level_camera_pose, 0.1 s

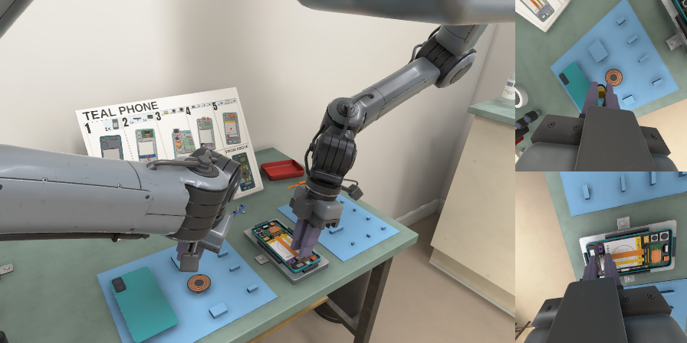R 109 476 564, -21 97 -14, -56 0 83, 15. L -104 427 479, -24 92 30, 94 30 -16, 14. Base. Camera 521, 2 47 88, 100 -4 0
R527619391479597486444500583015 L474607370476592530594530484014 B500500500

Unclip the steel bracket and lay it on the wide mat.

L470603367483594530596523483000
